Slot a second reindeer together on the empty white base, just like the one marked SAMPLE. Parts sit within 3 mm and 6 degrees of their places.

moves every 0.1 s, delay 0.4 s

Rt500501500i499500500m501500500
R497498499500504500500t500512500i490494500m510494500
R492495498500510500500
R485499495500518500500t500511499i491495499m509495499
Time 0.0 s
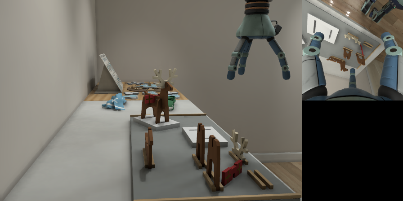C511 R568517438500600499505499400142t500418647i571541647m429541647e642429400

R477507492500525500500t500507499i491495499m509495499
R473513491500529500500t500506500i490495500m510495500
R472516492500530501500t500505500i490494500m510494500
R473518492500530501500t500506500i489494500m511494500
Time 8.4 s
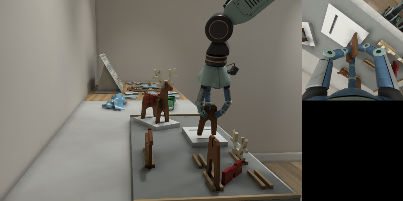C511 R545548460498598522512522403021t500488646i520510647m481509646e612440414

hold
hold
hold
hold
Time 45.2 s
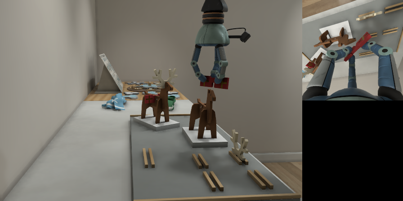C511 R543521456500600499442499419026t500490648i529516646m482508646e617438415

R498538509501472500500
R500534501501478500500
R500524500501484500500
R500513500501491500500
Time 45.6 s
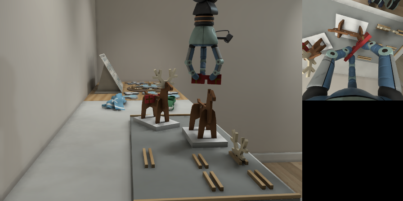C511 R540523474500600499486499401026t500490648i529516646m482508646e609444425

hold
hold
hold
hold
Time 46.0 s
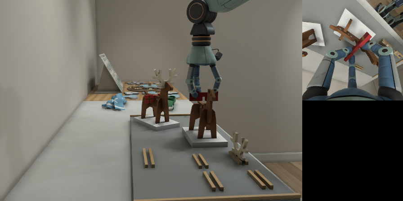C511 R540537477501600500520500402026t500490648i529516646m482508646e606447428

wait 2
R501501499504499501500
R502502499508498502500
R502501498508499502500
R502500499506500501500
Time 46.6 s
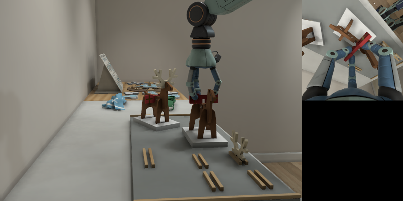C511 R540538477501600500522500402026t500490648i529516646m482508646e606447428

hold
R500500500501499500500
hold
hold
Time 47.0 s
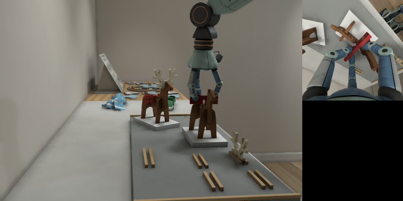C511 R540539477498600509523509403026t500490648i529516646m482508646e608445425

hold
hold
hold
R499500500500501500500
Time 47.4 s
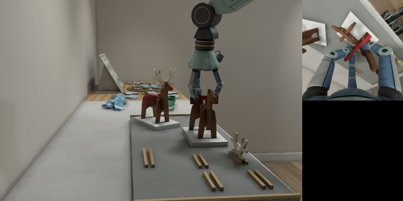C511 R541539477498599512524512404026t500490648i529516646m482508646e608444424

R499501500500501499500
R500505500
R500508500
R500510500
R500512500
R500514500
